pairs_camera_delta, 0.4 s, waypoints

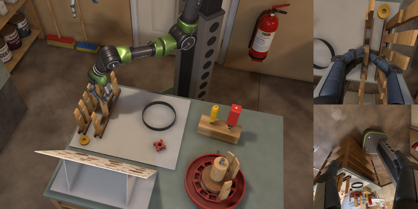R -396 -534 1663, 29 66 69, 67 -65 35, 126, tips 0 -75 146, 12 74 147, -12 74 147. L -250 -30 1371, 3 76 65, -97 -14 20, 9, tips 0 14 146, 12 -11 147, -12 -12 147. Base. Camera 1233, 0 -60 -80

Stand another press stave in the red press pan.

R: position x=+0 y=+0 z=+0 index index_x=+0 index_y=+0 index_z=+0 | L: position x=+0 y=-3 z=-5 rotation rx=+0.3 ry=-0.5 rz=-0.6 grip=-9 thumb thumb_x=+0 thumb_y=-12 thumb_z=-6 index index_x=+0 index_y=+8 index_z=-4 middle middle_x=+0 middle_y=+7 middle_z=-4 | base forward=+0 left=+1 turn_left=+0.0
